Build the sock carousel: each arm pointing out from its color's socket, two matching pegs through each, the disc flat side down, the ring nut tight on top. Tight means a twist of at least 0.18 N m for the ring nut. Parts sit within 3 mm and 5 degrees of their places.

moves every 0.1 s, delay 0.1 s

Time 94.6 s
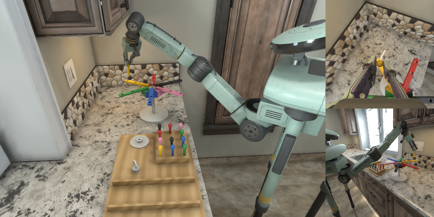C532 R451590519474585546588502548017e540589476

R496512501
R499506500
R499503499
R500502499
hold
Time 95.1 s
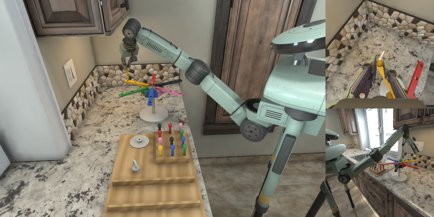C532 R449594520474585547588500548017e541591479

R500500500
hold
hold
R501502499
R501504499
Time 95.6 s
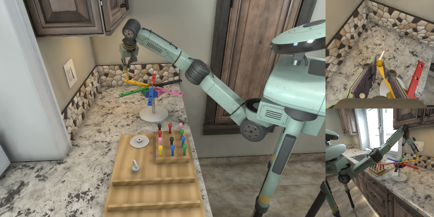C532 R449595520474585547588500548017e541591480

R501507500
R500510499
R500515500
R499521500
R499525500e508510517
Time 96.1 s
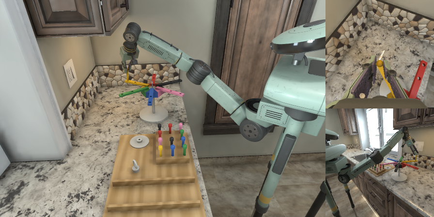C532 R449601519474584547588500548017e544595487

R499527500e508510517
R500524500
R500518500
R500509500
hold
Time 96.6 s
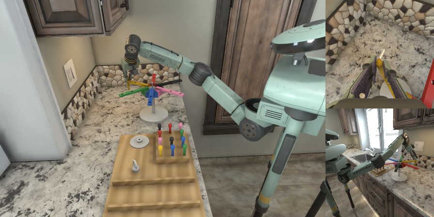C532 R449612520474585547588500548017e547600493

hold
R500500499500500500513
hold
R500500500
hold
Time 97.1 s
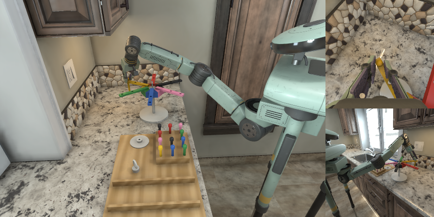C532 R449613519474585547588500548028e547600493

R500499500
R503492498500499500500
R507484494500497501500
R516480484499492502500
R524481473499487503500e530493522
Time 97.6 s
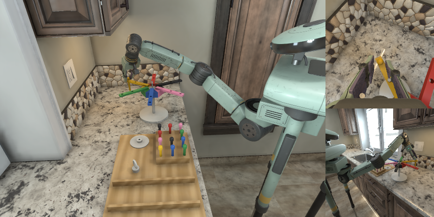C532 R451608517472584546586501551030e550597495

R529484464499484503500e534495524
R529487460499482503500e530499521
R527491458499481501500e523502516
R526494458499481500500e518504513
R526497457500480499500e514505511
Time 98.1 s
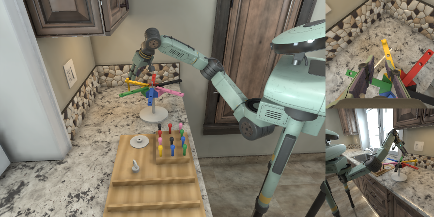C532 R465601496455583534566505575030e566597505

R524499458500480499500e510505508
R522502457500481498500
R521504458500481497500
R519505458500481497500
R519507458501481497500
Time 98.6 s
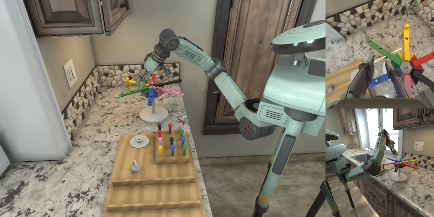C532 R477601473448583517535503594030e569600508

R519509457501481496500e494505500
R518510457501481496500e492504498
R517512456501481496500e489506497
R517514456501481496500e486507495
R517517454500481495500e484507494
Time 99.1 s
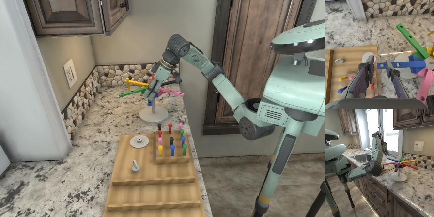C532 R486606449450586501501499600030e564603507

R516518453500481495500
R516521452501482496500
R516524452501484496500
R514527454500490497500
R513530455
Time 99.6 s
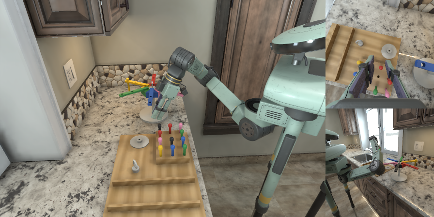C532 R493618423458590487469499595030e552607501

R511533462500500499500e485500487
R509536467500500499500e487501489
R505533481
R502528493
R500519500
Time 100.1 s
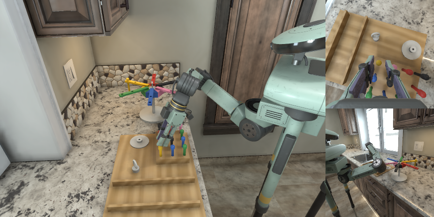C532 R497635407460591487468499595030e546609497

R499511501
R500506500
R500502500
hold
hold
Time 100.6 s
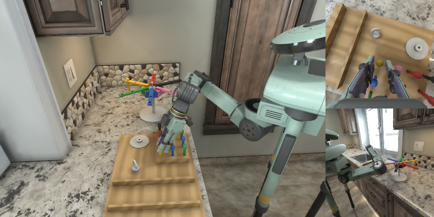C532 R497640407460591487468500595030e545611498

R500500500500500500483
hold
hold
hold
hold
hold
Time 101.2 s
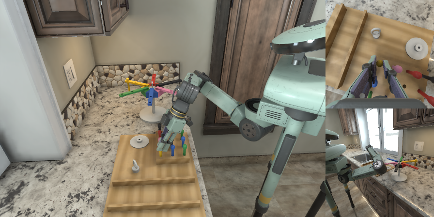C532 R497640407460591487468500595017e545611498

R500499501500500500495
R500491501
R500482500
R500478499
R500478499
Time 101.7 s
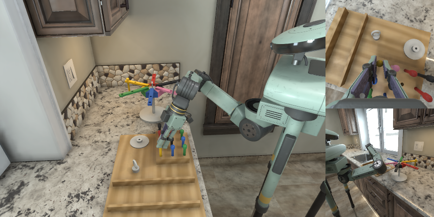C532 R497634407460591487468500595016e545609497

R500485500
Re502495500
hold
hold
R495494507500501500500
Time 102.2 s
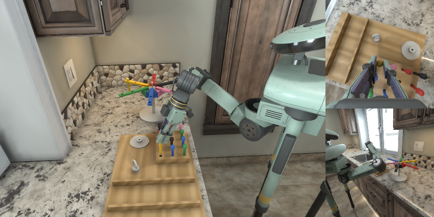C532 R497630407460591487468500595016e546606496

R490487515500503500500
R484480522500506500500
R480474528500510500500
R479471532500513500500
R478471535500515500500e513483501
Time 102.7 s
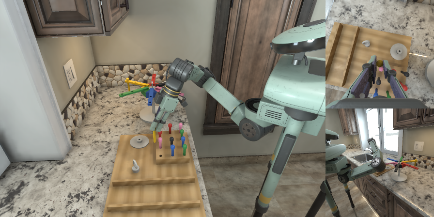C532 R489618420459591492482500598016e550603498

R478472538500516500500e513482500
R478472539501517501500e511484499
R479474540501517501500e510485498
R479475543501518501500e510485498
R480477544500518501500e508486497
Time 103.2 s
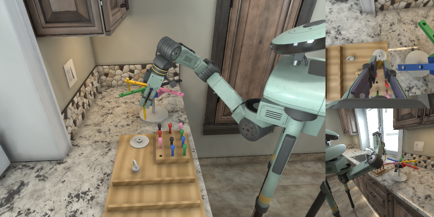C532 R478604442458591505513500599016e556594497

R481479544500518500500e507487496
R482480546501519500500
R483482547501518501500
R483485547501518501500
R484486549501518501500
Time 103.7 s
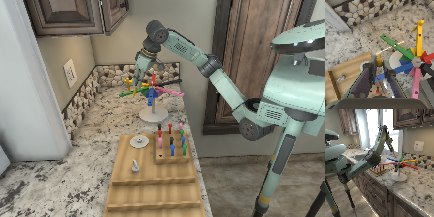C532 R470593468463591519545500589016e557588494

R485488549501517501500e500491492
R486490548501516501500e498492491
R487492549501516500500e494495490
R488496550501515500500
R489500549501514501500
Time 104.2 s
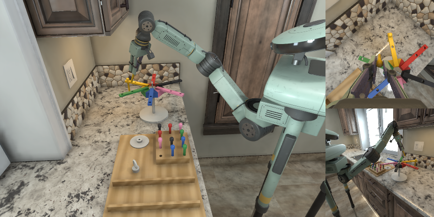C532 R464588495471591529570500571016e554585489

R490504547501512501500
R492509536501507500500
R495512524
R497511512
R499508504
